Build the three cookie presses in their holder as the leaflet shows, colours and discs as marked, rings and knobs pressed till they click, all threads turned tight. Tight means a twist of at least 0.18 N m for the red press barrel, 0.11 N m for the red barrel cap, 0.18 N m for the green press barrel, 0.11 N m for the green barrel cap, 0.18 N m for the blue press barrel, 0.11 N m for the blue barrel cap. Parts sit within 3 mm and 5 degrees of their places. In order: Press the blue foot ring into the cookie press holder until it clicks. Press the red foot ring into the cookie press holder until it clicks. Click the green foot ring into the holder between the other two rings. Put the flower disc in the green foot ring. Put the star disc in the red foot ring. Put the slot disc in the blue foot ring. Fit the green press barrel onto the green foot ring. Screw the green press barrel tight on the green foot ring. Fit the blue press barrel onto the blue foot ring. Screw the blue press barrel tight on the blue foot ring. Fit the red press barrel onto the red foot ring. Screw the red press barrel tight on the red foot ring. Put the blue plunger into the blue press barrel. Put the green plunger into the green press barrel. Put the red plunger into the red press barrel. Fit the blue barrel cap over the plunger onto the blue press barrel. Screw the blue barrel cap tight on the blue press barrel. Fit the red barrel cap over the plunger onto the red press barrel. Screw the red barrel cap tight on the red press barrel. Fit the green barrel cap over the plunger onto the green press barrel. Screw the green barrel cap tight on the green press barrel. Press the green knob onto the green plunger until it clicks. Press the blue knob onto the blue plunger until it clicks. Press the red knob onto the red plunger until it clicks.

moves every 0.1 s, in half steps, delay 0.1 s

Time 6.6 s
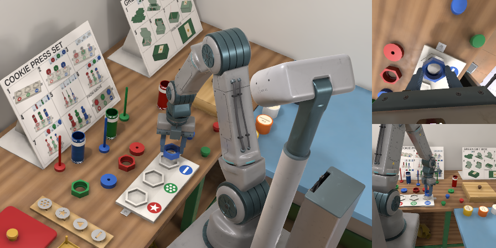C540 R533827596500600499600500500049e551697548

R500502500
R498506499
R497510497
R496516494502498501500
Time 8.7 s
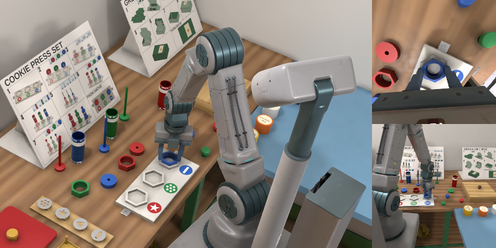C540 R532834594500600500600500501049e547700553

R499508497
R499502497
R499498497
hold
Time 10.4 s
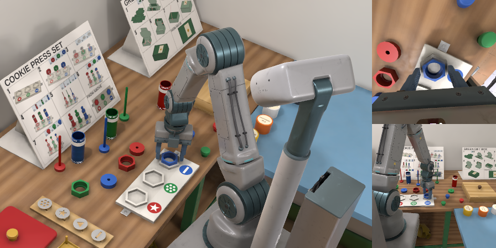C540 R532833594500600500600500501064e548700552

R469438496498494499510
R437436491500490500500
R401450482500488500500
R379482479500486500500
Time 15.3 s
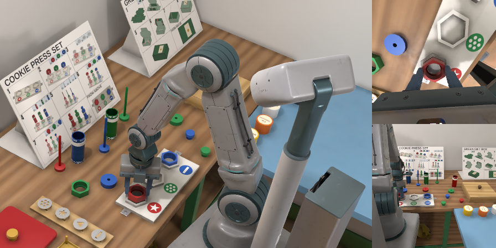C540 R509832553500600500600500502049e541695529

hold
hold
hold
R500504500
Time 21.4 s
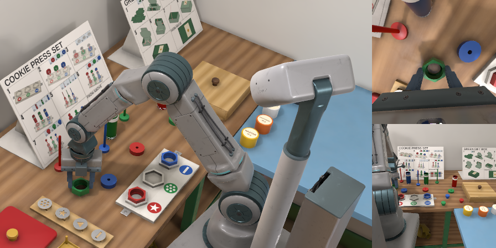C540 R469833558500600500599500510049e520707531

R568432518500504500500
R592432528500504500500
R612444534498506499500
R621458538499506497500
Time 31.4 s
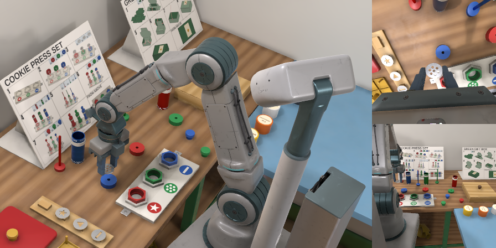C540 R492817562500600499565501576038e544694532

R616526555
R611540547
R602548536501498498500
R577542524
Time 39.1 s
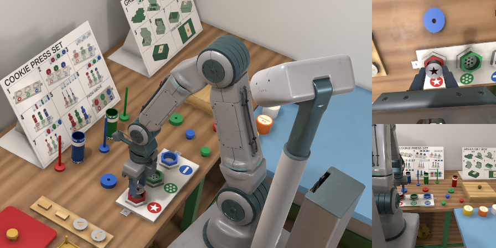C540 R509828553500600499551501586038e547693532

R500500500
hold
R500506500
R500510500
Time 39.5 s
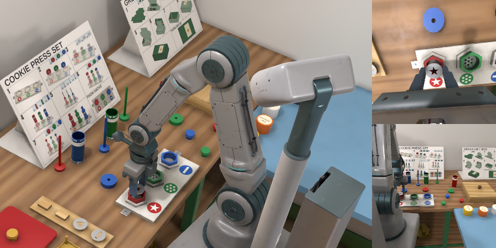C540 R509828553500600499551500586038e547693532

R500516500500502500500
R500518500
R500516500
R500510500500500500510
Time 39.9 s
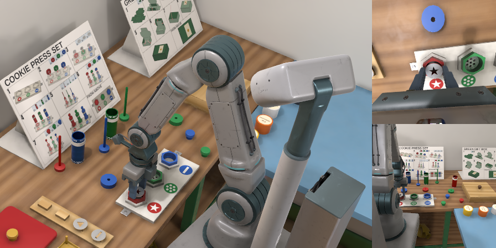C540 R509832553500600499551500586038e544695534

R500504500500500500508
hold
hold
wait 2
R500490500
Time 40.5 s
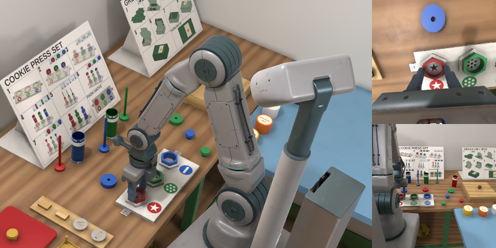C540 R509832553500600499551500586046e544695534

R500478496500500500503
R495462476
R485450454500500500510
R467446430
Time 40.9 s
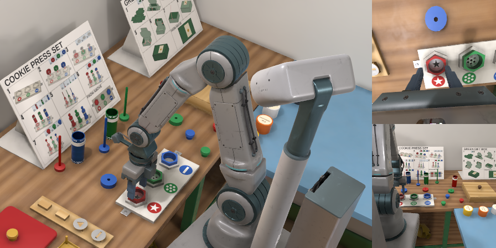C540 R508827550500600499552500586059e547693531

R450450412500500500506
R438468400
R431486395
R430510399
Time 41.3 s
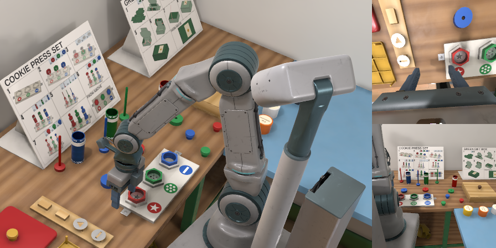C540 R498818532500600500552500586065e552690522

R434528409499500502500
R450534433
R470528459
R487516484
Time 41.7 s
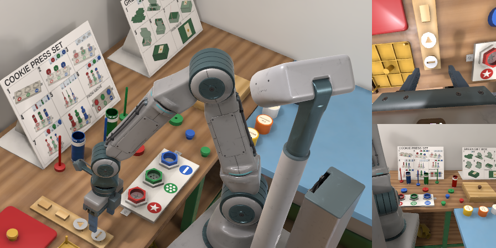C540 R486824515500600500552500586065e539695518

hold
hold
hold
R500500500
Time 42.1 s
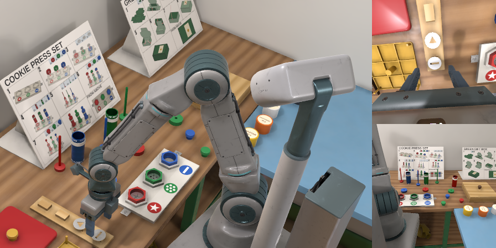C540 R486825514500600500552500586065e538695518

hold
R500506500
R501516503
R501532503
R501548503
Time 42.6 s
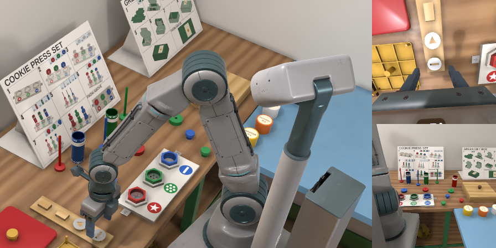C540 R486827514500600500552500586065e537696518

R501548503500500500490
R502536501
R500520500
R500508500
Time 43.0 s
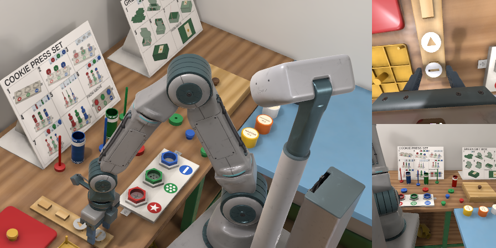C540 R486835515500600500552500586055e528700518

hold
hold
R500500500500500500477
hold
hold
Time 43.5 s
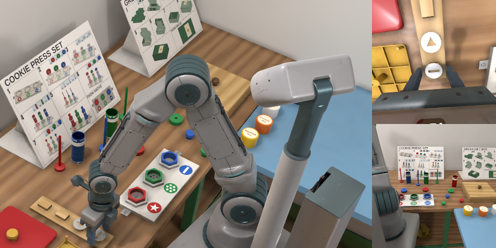C540 R486836515500600500552500586051e528700518

hold
hold
R502500501500500500491
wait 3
R500490500
R501476503
R515456517
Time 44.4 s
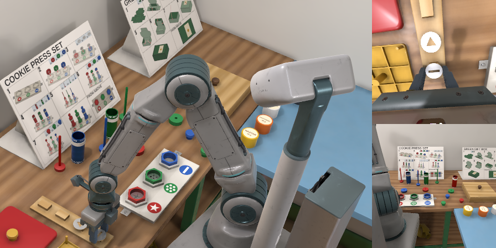C540 R486835515500600500552500586038e529700518

R530442537
R550438567
R561444593
R568456611501500498500
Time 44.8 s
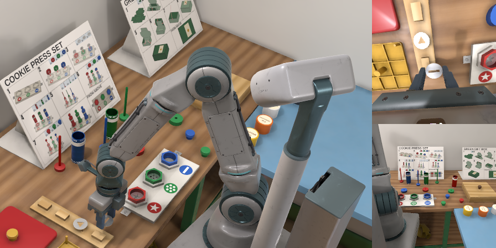C540 R493823524499600500552501586038e546692522

R571466619
R572478622501498498500
R572488624
R571496625
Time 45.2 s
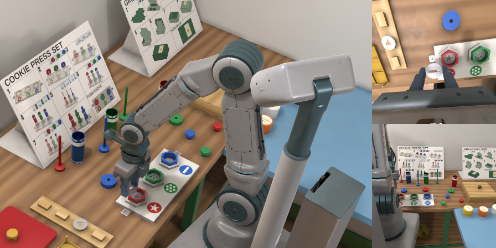C540 R507817548500600499551501586038e557690525

R570504627
R571516625
R569526625
R565538619
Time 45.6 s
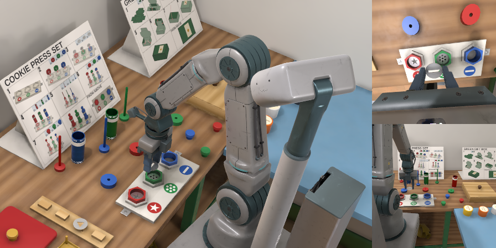C540 R521819573500600499551501586038e557691535

R559546607
R545544580
R527534550501498498500
R510518524
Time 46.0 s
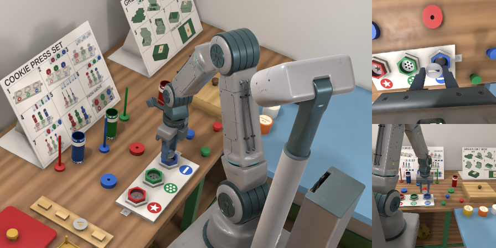C540 R531826591500600499551501586038e555695547

hold
hold
R500500500
R500502500
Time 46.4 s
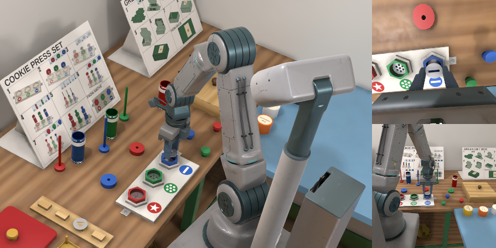C540 R532828594500600499550500587038e554697550

R500506500
R498510499500502500500
R496514500
R496518500502502501500
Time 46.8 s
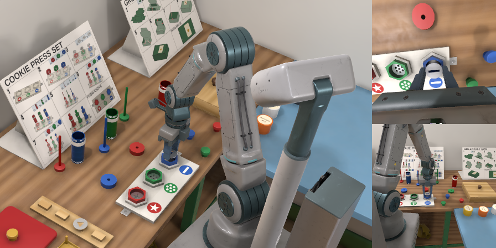C540 R532830594500600499551501586038e553698551

R497516501
R500510500500500500510
R500504500500500500508
R500500500
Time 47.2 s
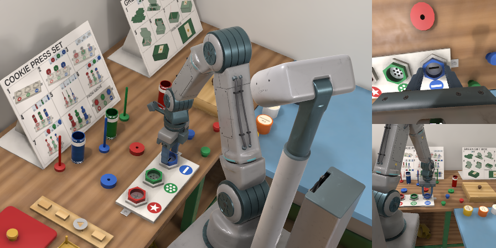C540 R532832595500600500551500586048e552699553

hold
hold
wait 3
R500492500
R497480501500498500503
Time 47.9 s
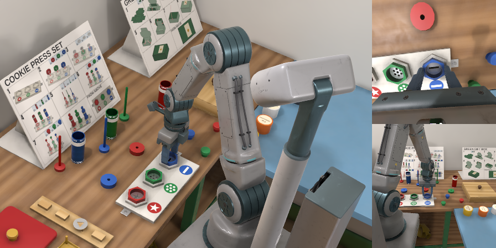C540 R532832594500600500551500586046e552699553

R485458509500490500500
R471444518500480500509
R447436534500466500500
R426440547500454500509
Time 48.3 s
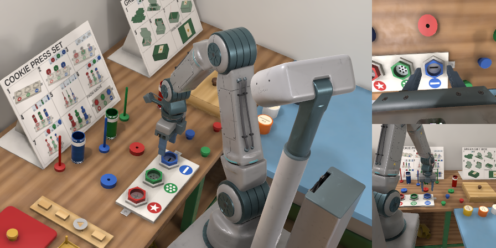C540 R528823597500600500543500590058e554696549

R409448557500442500500
R401456560500436500503
R396466562500436500500
R395474564500440500500
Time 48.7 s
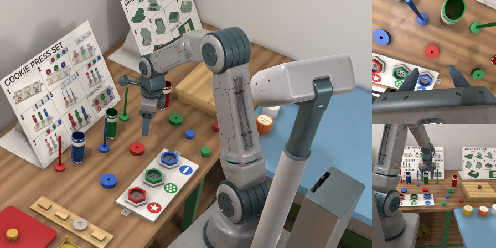C540 R506812610500600500497500600070e549700554

R397488563500448500500
R403498559502458501500
R428508543502476501500
R453512528
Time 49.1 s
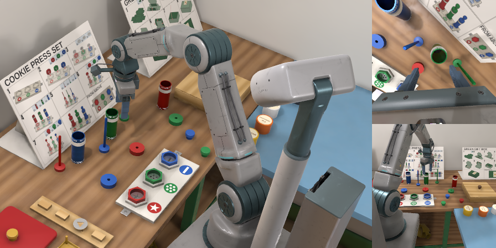C540 R489811621500600500469500595070e542708563

R479508513
hold
R500500500500500500500
hold
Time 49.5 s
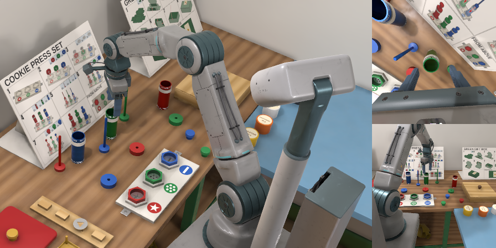C540 R485812623500600500468500595070e538712566

hold
R498506495500488500500
R496514490500476500497
R494524489500474500500
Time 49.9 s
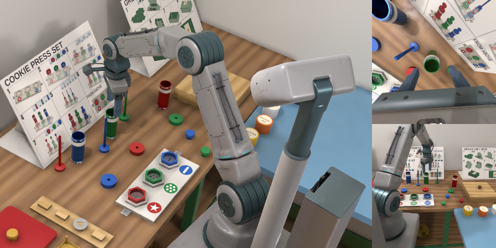C540 R484813622500600500460500592067e538713567

R495530491500480500495
R497536497500488500500
R501538498
R500532500
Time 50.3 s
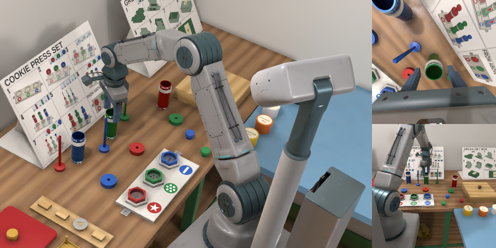C540 R483819621500600500451500587062e537714568

R500522500
hold
R500504500500500500497
R500500500500500500497
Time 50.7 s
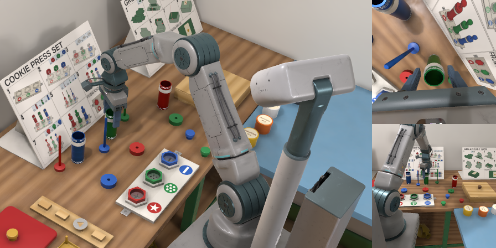C540 R483823621500600500451500587059e536716570

R500500500500500500480
hold
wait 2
R500500500499500502493
R500500500499500502504
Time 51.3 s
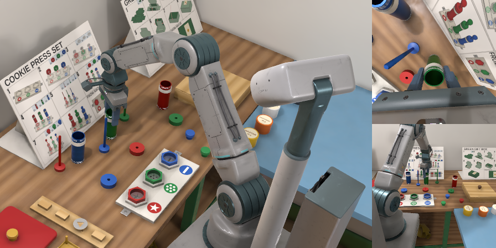C540 R483823621500600500451500587043e536716570

hold
hold
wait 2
R500490500
R503478497
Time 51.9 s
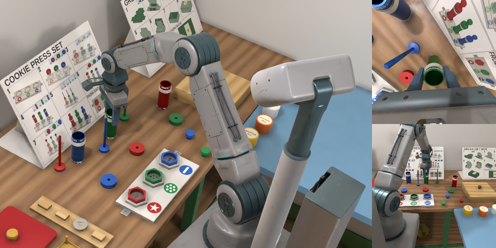C540 R483823621500600499451500587043e536716570

R520456489502496501500
R541438474500492500500
R565426454500486500500
R580426434498480499500
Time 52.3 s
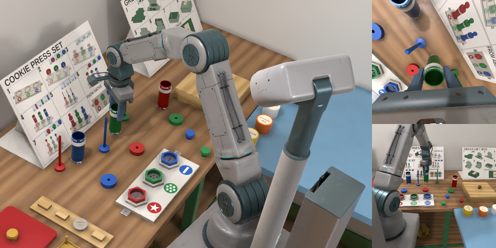C540 R491812616499600500447499585043e544707563

R588438415498474499500
R591452404498472499500
R587476391498472499500
R581500384498472499500
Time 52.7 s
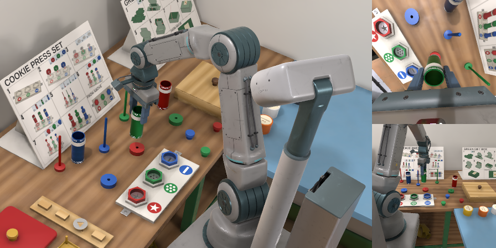C540 R509802597499600500432499573043e559694544

R566528385498476499500
R551548394498482499500
R532548420498490499500
R515536450
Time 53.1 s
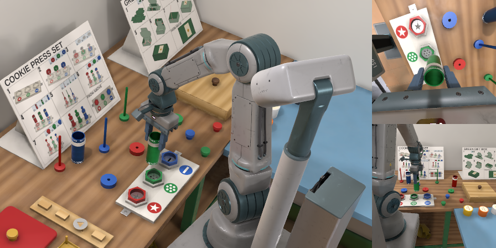C540 R519808578499600499423500564043e564690533

R505520478
hold
hold
R500498500500498500500
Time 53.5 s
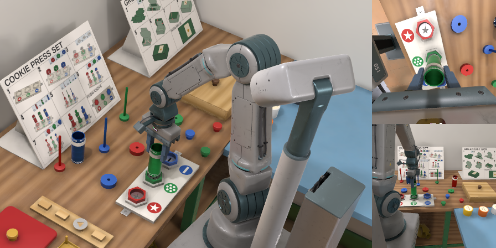C540 R520812574499600499423500563043e564690532

hold
hold
R500504500
R501510498501500498500
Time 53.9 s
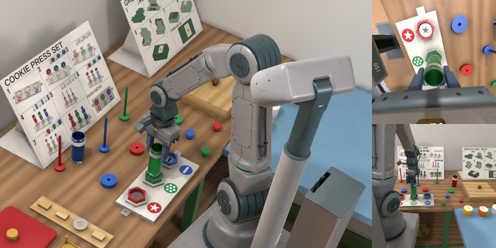C540 R520812574499600499422500563043e564690532

R501516498
R501518498
R500514500
R500508500
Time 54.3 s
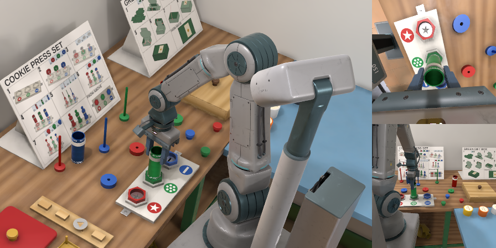C540 R521816573500600499422501563043e563690534

hold
hold
hold
R500510500
R500518500
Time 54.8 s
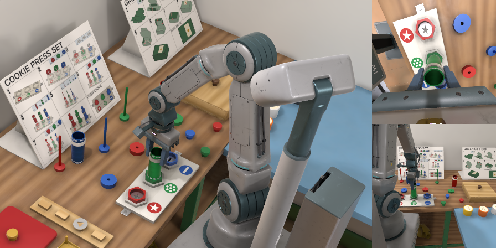C540 R520816573500600500422500563043e562690535

R500516500
hold
hold
R500506500500500500490
hold
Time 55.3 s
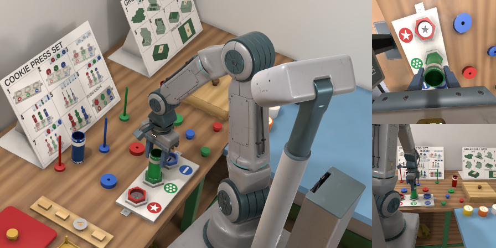C540 R521818573500600500422500563043e561691536

R500504500500522500500
R500504500500558500500
R500504500500586500500
R500504500500598500500
